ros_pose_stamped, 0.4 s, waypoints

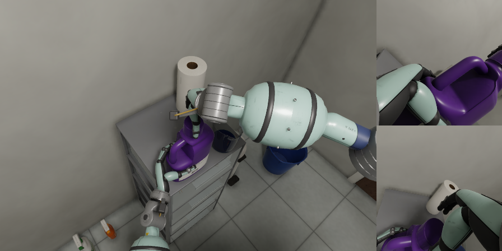R 519 266 298, 3 2 -100, 97 24 3, 86, tips 15 -4 124, 24 97 126, 6 97 125, -10 40 66. L 503 284 105, 72 -69 10, -67 -72 -15, 85, tips 15 5 125, 21 -96 125, 4 -95 126, -13 -93 122. Camera 102 260 838, 59 2 -81, 13 -99 6
right_pose: {position: {x: 0.5188, y: 0.2655, z: 0.2981}, orientation: {x: 0.618, y: 0.786, z: 0.014, w: 0.005}}
right_gripper: {position: 0.0860}
right_thumb: {thumb_x: 0.0148, thumb_y: -0.0040, thumb_z: 0.1244}
right_index: {index_x: 0.0240, index_y: 0.0972, index_z: 0.1257}
right_middle: {middle_x: 0.0063, middle_y: 0.0967, middle_z: 0.1249}
right_ring: {ring_x: -0.0101, ring_y: 0.0405, ring_z: 0.0662}
left_pose: {position: {x: 0.5033, y: 0.2841, z: 0.1051}, orientation: {x: 0.603, y: -0.295, z: 0.706, w: 0.226}}
left_gripper: {position: 0.0851}
left_thumb: {thumb_x: 0.0153, thumb_y: 0.0046, thumb_z: 0.1245}
left_index: {index_x: 0.0210, index_y: -0.0964, index_z: 0.1248}
left_middle: {middle_x: 0.0045, middle_y: -0.0946, middle_z: 0.1265}
left_ring: {ring_x: -0.0129, ring_y: -0.0928, ring_z: 0.1221}

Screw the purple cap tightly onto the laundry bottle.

right_pose: {position: {x: 0.5368, y: 0.1908, z: 0.3131}, orientation: {x: 0.657, y: 0.748, z: 0.083, w: -0.044}}
right_gripper: {position: 0.0818}
right_thumb: {thumb_x: 0.0149, thumb_y: -0.0003, thumb_z: 0.1246}
right_index: {index_x: 0.0240, index_y: 0.0938, index_z: 0.1257}
right_middle: {middle_x: 0.0063, middle_y: 0.0947, middle_z: 0.1259}
right_ring: {ring_x: -0.0100, ring_y: 0.0405, ring_z: 0.0653}
left_pose: {position: {x: 0.5024, y: 0.2839, z: 0.1048}, orientation: {x: 0.603, y: -0.294, z: 0.708, w: 0.223}}
left_gripper: {position: 0.0878}
left_thumb: {thumb_x: 0.0143, thumb_y: 0.0060, thumb_z: 0.1241}
left_index: {index_x: 0.0210, index_y: -0.0975, index_z: 0.1245}
left_middle: {middle_x: 0.0054, middle_y: -0.0965, middle_z: 0.1263}
left_ring: {ring_x: -0.0130, ring_y: -0.0945, ring_z: 0.1221}
